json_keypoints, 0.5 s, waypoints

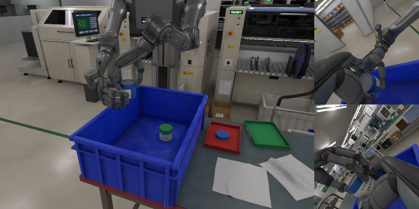R 824 163 1075, -13 99 -6, 99 13 -4, 54, tips 17 20 148, 24 92 149, 4 92 149, -15 85 145, -33 87 130. L 821 165 1110, -4 -4 -100, -37 93 -2, 55, tips 18 -22 148, 26 -94 149, 4 -95 149, -15 -89 145, -33 -92 130. Camera 1494 543 1402, -83 -32 -45, -36 93 0
{"right": {"points": [839.8, 43.8, 1081.9, 787.7, 157.9, 1076.3, 860.9, 167.3, 1073.0], "thumb": [17.0, 20.4, 147.8], "index": [24.1, 91.8, 149.2], "middle": [4.2, 92.3, 149.2], "ring": [-14.6, 84.6, 144.7], "little": [-33.2, 87.0, 130.0]}, "left": {"points": [825.0, 169.0, 1229.6, 806.8, 199.4, 1109.0, 834.6, 130.0, 1110.6], "thumb": [18.4, -22.0, 147.6], "index": [25.6, -93.9, 149.2], "middle": [4.3, -95.3, 149.0], "ring": [-15.3, -88.8, 145.1], "little": [-32.6, -91.6, 129.8]}}

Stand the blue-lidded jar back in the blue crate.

{"right": {"points": [839.7, 43.8, 1082.7, 786.5, 157.8, 1077.2, 861.7, 167.5, 1073.9], "thumb": [17.0, 19.3, 147.8], "index": [24.1, 92.9, 149.2], "middle": [4.2, 93.4, 149.2], "ring": [-14.7, 85.6, 144.7], "little": [-33.2, 88.0, 130.1]}, "left": {"points": [824.9, 168.9, 1230.2, 809.6, 192.1, 1109.7, 831.6, 137.2, 1110.9], "thumb": [21.4, -61.3, 135.6], "index": [24.4, -68.1, 144.2], "middle": [5.3, -80.9, 146.0], "ring": [-15.3, -86.8, 145.1], "little": [-32.5, -89.6, 129.8]}}
